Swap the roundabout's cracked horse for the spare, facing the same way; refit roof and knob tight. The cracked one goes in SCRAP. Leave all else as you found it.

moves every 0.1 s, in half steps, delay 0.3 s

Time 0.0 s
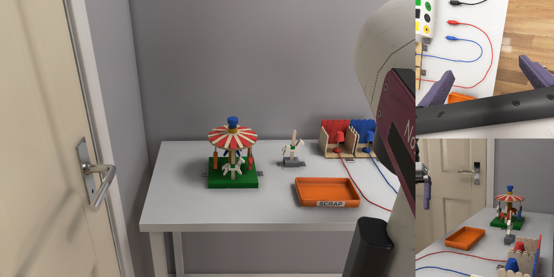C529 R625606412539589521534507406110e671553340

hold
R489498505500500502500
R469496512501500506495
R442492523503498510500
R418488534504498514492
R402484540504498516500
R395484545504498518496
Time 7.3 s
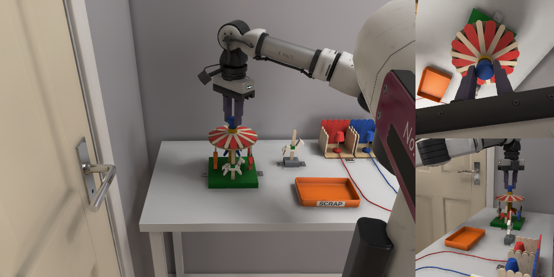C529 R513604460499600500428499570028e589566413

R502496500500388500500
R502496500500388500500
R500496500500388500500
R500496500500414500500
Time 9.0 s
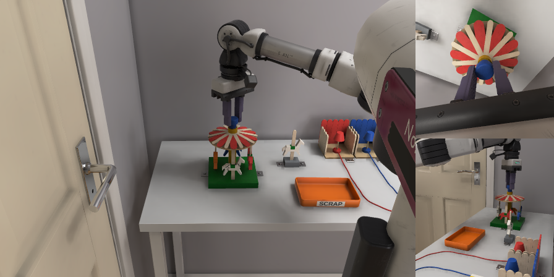C529 R513604460500600501422500437028e589566413

R500498500500560500500
R500498500500596500500
R500498500500610500500
R502500500500612500500
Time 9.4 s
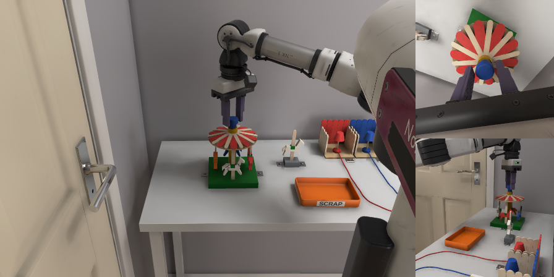C529 R513604460500600501420500440037e589566413

R502500500500612500500
R500500500500612500500
R498500500500612500500
R500500500500612500500
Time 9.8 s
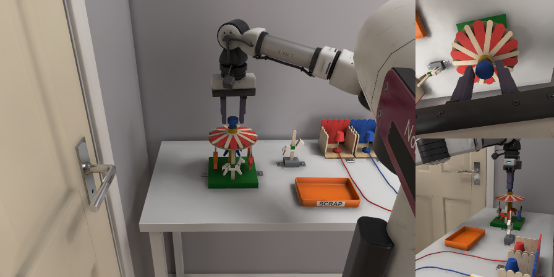C529 R513604460500600500400500506037e589565413

R500500500500612500500
R500500500500612500500
R500500500500612500500
R500502500500612500500
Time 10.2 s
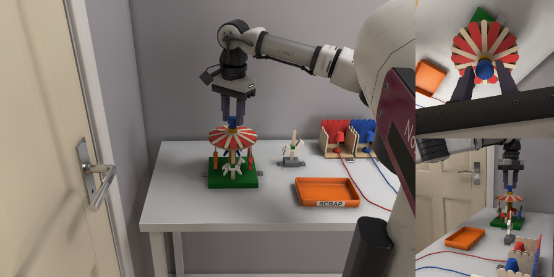C529 R513604460500600500433500574037e589563413

R500502500500612500500e502498500
R500500500500612500500
R500500500500612500500
R502500500500612500500
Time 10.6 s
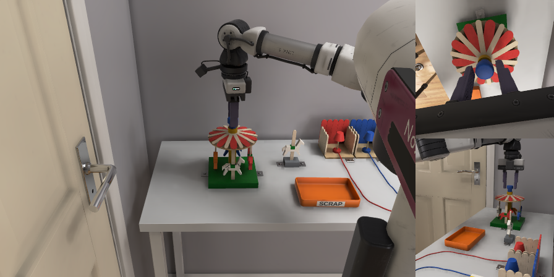C529 R513604460499600500504500600037e590562412

R500500500500612500500
R500500502500612500500
R500500500500612500500
R500500500500612498500
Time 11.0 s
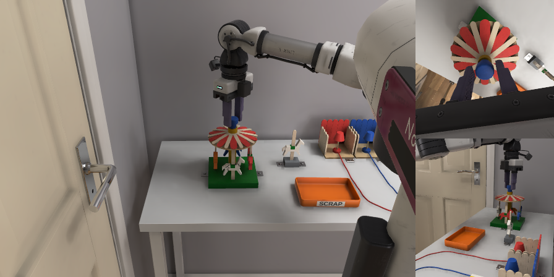C529 R513604460499600500573501568037e590560412

R500500500500612498500
R498500500500612500500
R502502500500612500500
R502500500500612500500
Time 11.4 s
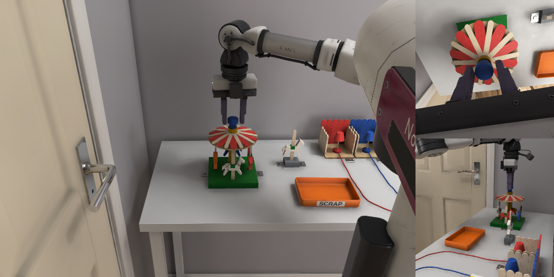C529 R514604460499600501600501498037e590558411

R500500500500612500500
R500500500500612500495
R500500500500612500500e498494498
R500500500500594500500
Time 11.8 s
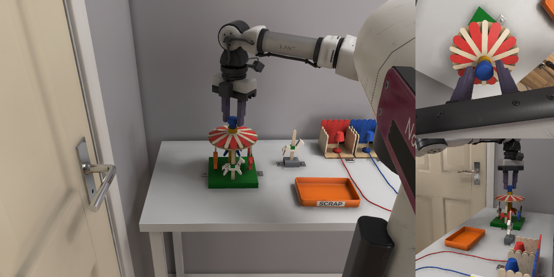C529 R514604460499600501570501428037e590555411

R500500500500552500500
R500500500
R500500500500502500500
hold
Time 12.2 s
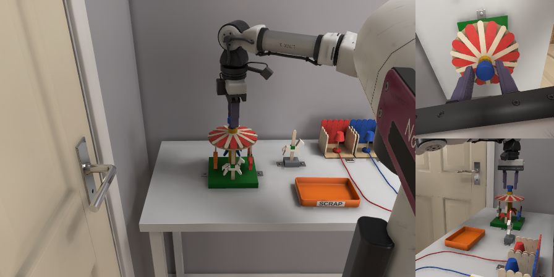C529 R513604460499600501503501400037e590553410

hold
R500500500500500500484
hold
hold
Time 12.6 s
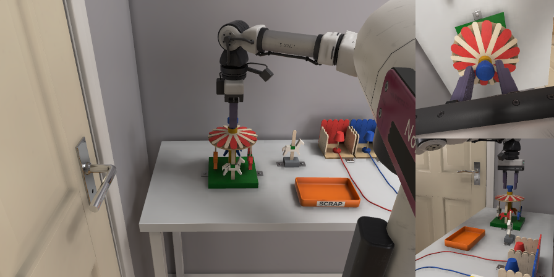C529 R513604460499600501495501400034e590553410

hold
R500500500500480500500
R500500500500440500500
R500500500500404500500
R500500500500390500500
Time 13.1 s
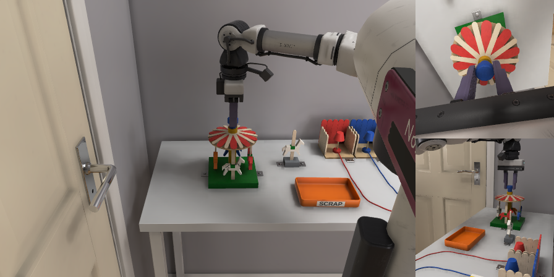C529 R513604460499600501495501400028e590553410

R500498500500388500500
R500498500500388500500
R500498500500388500500
R500498498500388500500
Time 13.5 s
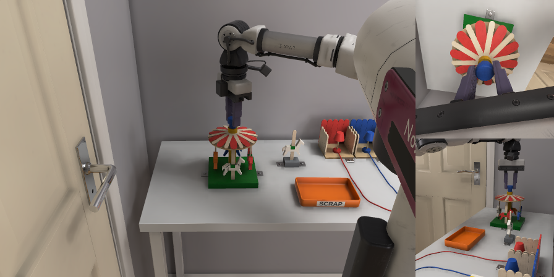C529 R513604460499600501548501412028e590555411

R500498498500388500500
R500498498500388500500
R500498498500386500500
R502498498500386500500
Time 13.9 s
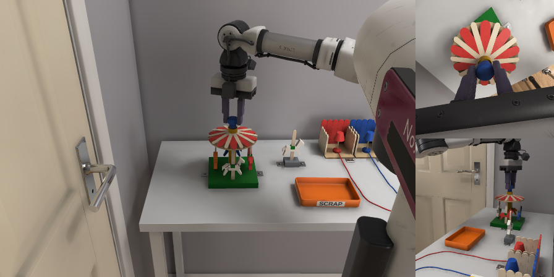C529 R513604460499600501596501471028e590558411

R502498498500388500500
R502498498500388500500
R502496498500388500500
R502496500500388500500
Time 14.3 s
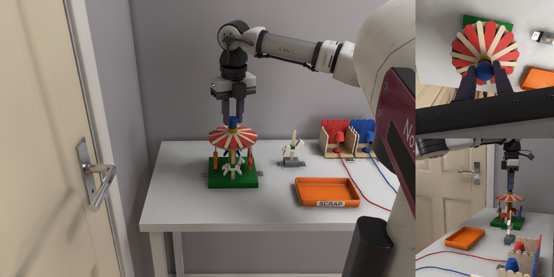C529 R513604460499600501588500547028e590560412

R502496500500388500500
R502496500500388500500
R502496500500388500500
R502496500500388500500
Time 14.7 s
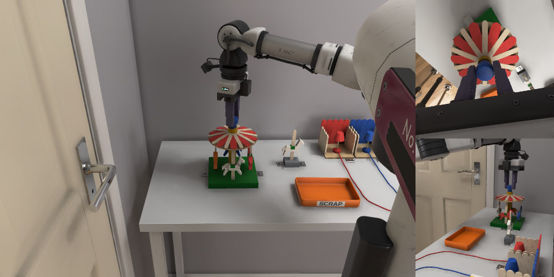C529 R513604460499600501530500595028e590562412

R502496502500388500500
R502496502500388500500
R502496502500388500500
R502496502500388500500
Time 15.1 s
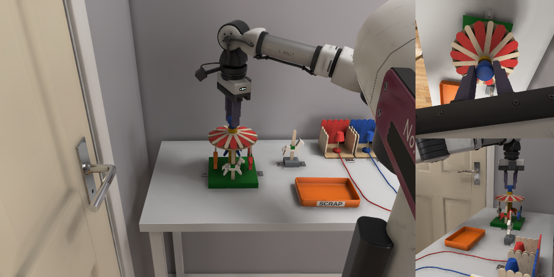C529 R513604460499600500455499589028e590563413

R502496502500388500500
R502496502502388500500
R500494502502388500500
R500494502500388500500
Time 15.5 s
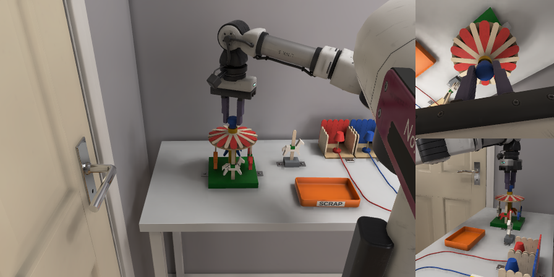C529 R513604460499600500405499532028e589564413

R500494502500408500500
R500494502500448500500
hold
hold
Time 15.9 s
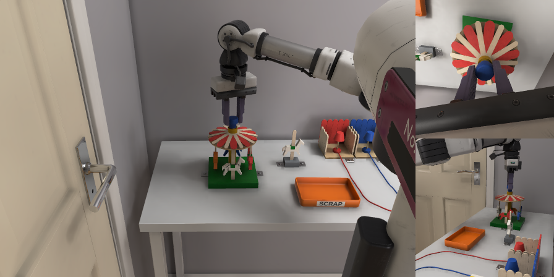C529 R513604460499600500410500456028e589565413

hold
R500500500500500500500
hold
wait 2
R500500500500500500510
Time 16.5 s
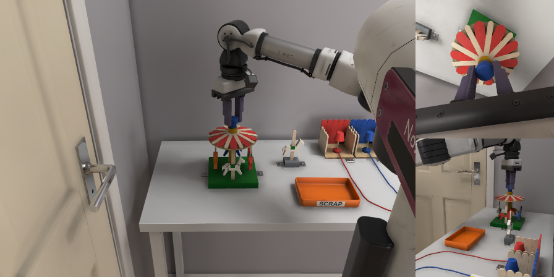C529 R513604460500600500423500436028e589566413

R500500500500500500509
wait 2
R500498500500514500500
R500496502502552500500
R500496502502590500500
R500498500500608500500
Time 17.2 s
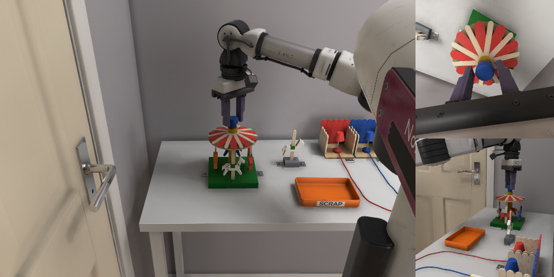C529 R513604460500600500423500436037e589566413

R500500500500612502500
R500500500500612500500
R500500500500612500500
R500500500500612500500
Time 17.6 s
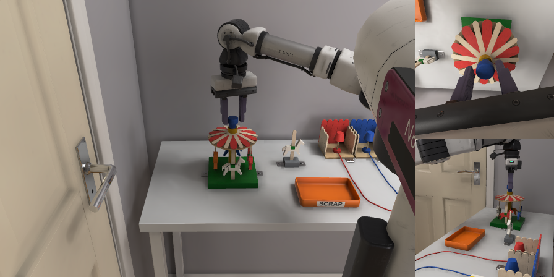C529 R514604460500600501402500482037e589564413

R500500500500612500500
R500500500500612500500
R500500500500612500500
R500502500500612500500
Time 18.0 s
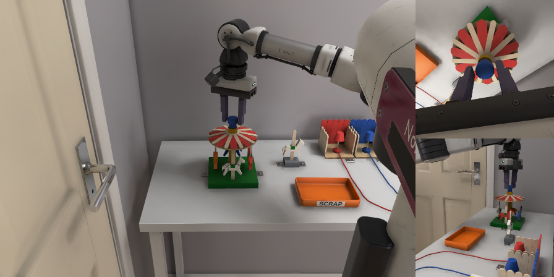C529 R513604460499600500417499556037e589563413

R500500500500612500500
R500500500500612500500
R500500500500614500500
R500502500500614500500e502498500
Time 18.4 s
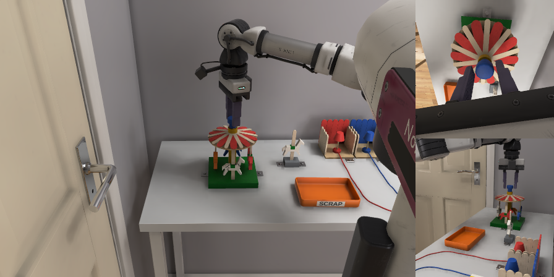C529 R513604460499600500481500598037e590561412

R500500500500612500500
R500500500500612500500
R500500500500612500500
R500500500500612500500
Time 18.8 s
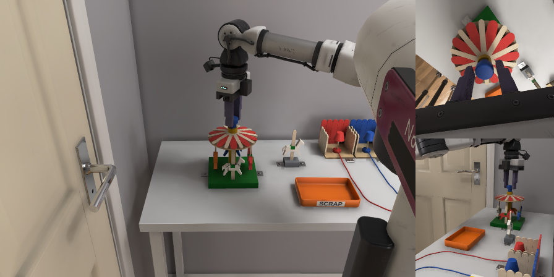C529 R513604460499600500556500583037e590560412

R500500500500612500500
R500500500500612500500
R500500500500612498500
R500500500500612500500
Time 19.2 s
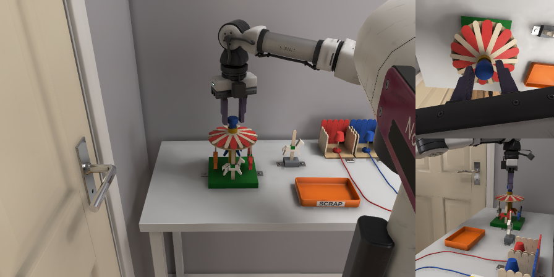C529 R513604460499600500598501521037e590558411

R500500500500612500500
R502502500500612500500
R500500500500612500494
R500500500500612500500
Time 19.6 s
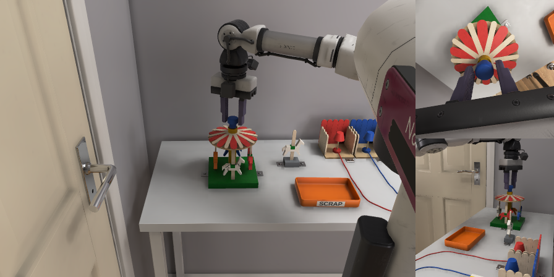C529 R513604460499600501584501446037e590555411

R500500500500600500500
R500500500500560500500
R500500500500522500500
R500500500
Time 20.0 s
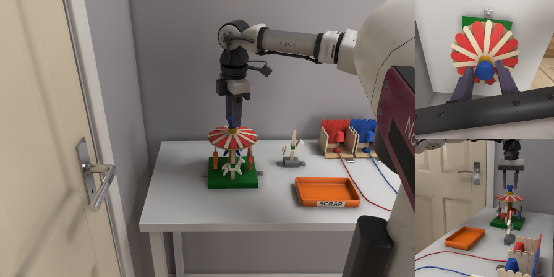C529 R513604460499600501522501403037e590552410

R500500500500500500487
R500500500
hold
hold
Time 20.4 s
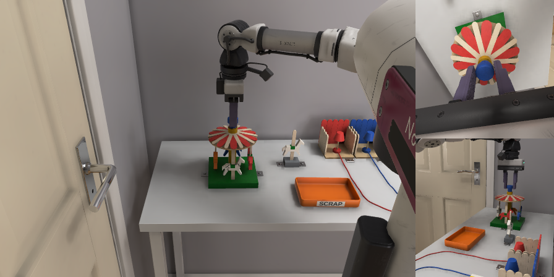C529 R513604460499600501495501400031e589551409

R500500500500486500500
R500500500500448500500
R500500500500410500500
R500500500500392500500
R500500500500388500500
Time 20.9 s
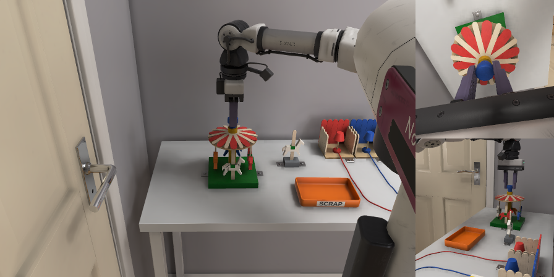C529 R513604460499600501498501400028e589551409

R500498500500388500500
R500498500500388500500
R500498498500388500500
R500498498500388500500
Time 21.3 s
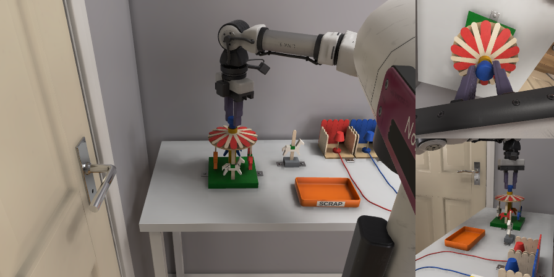C529 R513604460499600501561501421028e590553410

R500498498500388500500
R500498498500388500500
R502498498500388500500
R502498498500388500500
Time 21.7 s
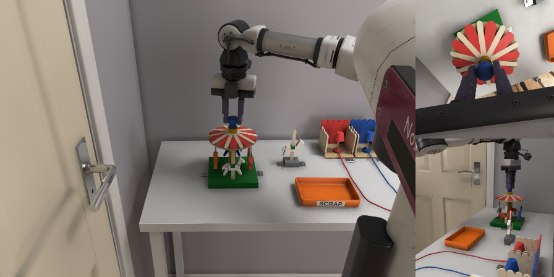C529 R513604460499600501599501486028e590556411

R502498498500386500500
R502498498500386500500
R502498500500388498500
R502496500500388498500
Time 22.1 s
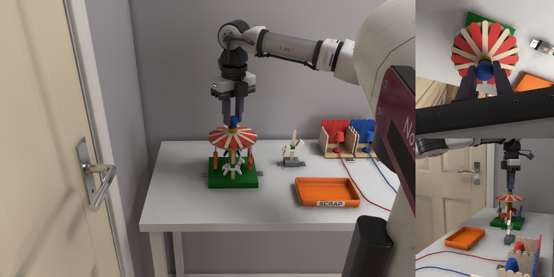C529 R513604460499600501580501560028e590559412

R504496500500388500500
R504496500500388500500
R504496500500388500500
R502496502500388500500
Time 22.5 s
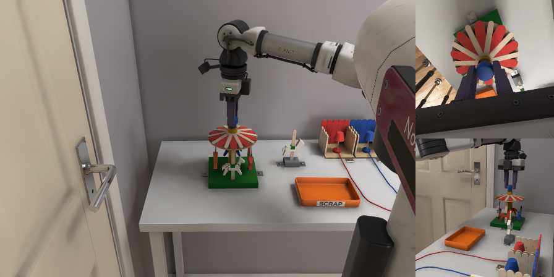C529 R513604460499600500515500599028e589561412

R502496502502388500500
R502496502502388500500
R502496502502388500500
R502496502500388500500
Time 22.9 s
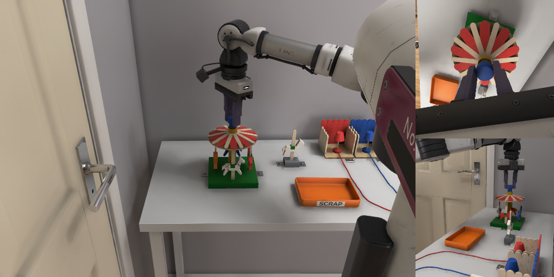C529 R513604460499600500441499581028e590563413

R502496502500388500500
R502496502502388500500
R500496502502388500500
R500494502502402500500
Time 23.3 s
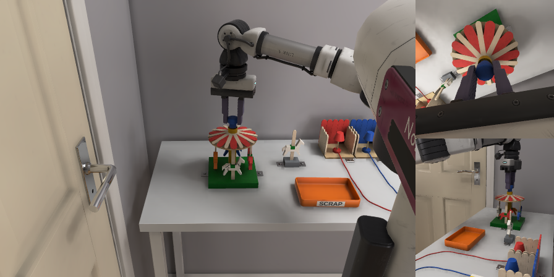C529 R513604460499600500401499517028e589564413

R500494502500440500500
hold
hold
R500500500500500500500
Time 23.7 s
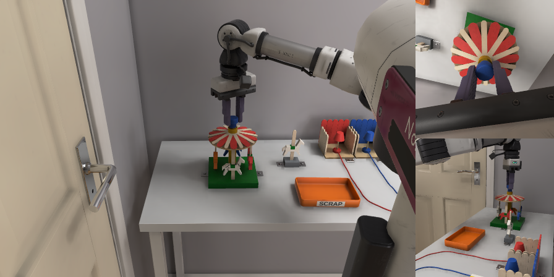C529 R513604460500600500416500445028e589565413

hold
hold
hold
hold
R500500500500500500510
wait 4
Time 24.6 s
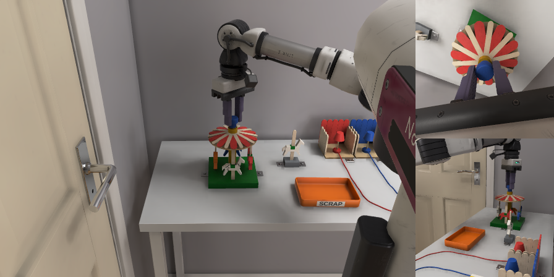C529 R513604460500600500423500437028e589565413

hold
R500498500500524500500
R500496502502566502500
R500496502502598500500
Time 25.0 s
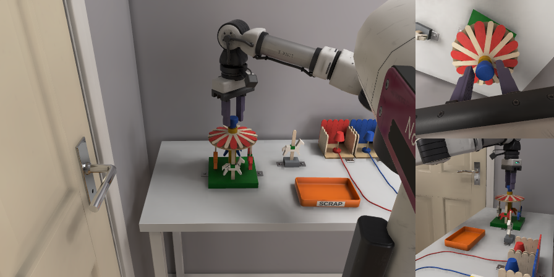C529 R514604460500600500423500437038e589565413

R500498502500610500500
R498500500500612500500
R500500500500612500500
R500500500500612500500
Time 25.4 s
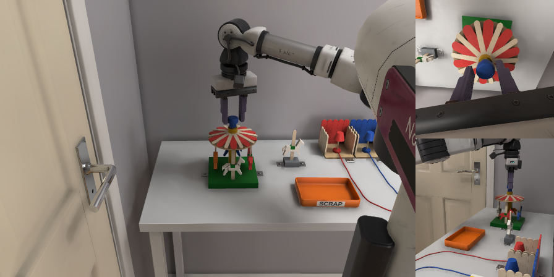C529 R514603460500600501402500479038e590564413

R500500500500612500500
R500500500500612500500
R500502500500612500500
R500502500500612500500
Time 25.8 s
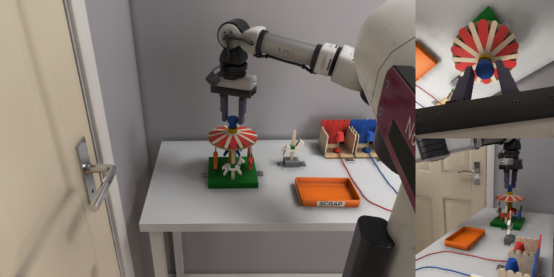C529 R513603460500600500415499553038e589562413

R500500500500612500500
R500498500500612500500
R502500500500612500500
R500502500500612500500
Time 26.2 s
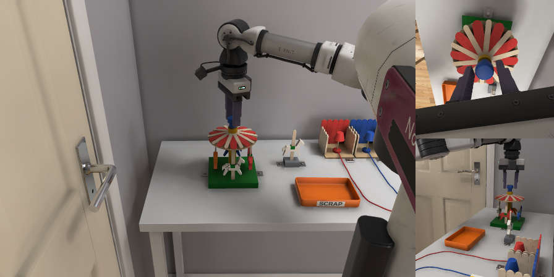C529 R513604460499600500477500597038e589561412

R500500500500612500500
R500500500500612500500
R500500500500612500500
R500500500500612500500e502494498
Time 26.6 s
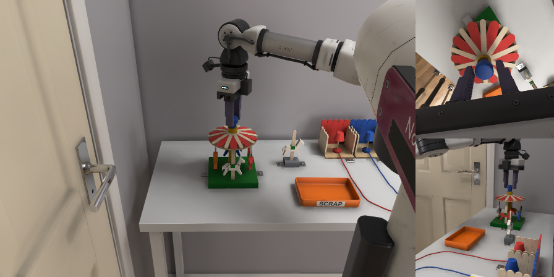C529 R513604460499600500552500586038e590559412

R500500500500612500500
R500500500500612500500
R500500500500612498500
R500500500500612498500
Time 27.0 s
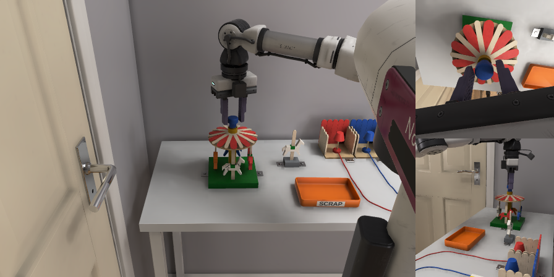C529 R513604460499600500597501525038e590556411

R500502500500612500500
R502500500500612500500
R502500500500612500500
R500500500500612500494
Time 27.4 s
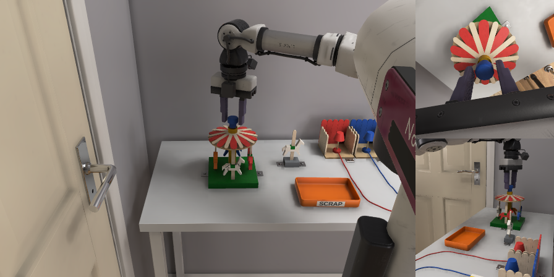C529 R513604460499600501586501450038e589554410

R500500500500612500500
R500500500500590500500
R500500500500548500500
hold
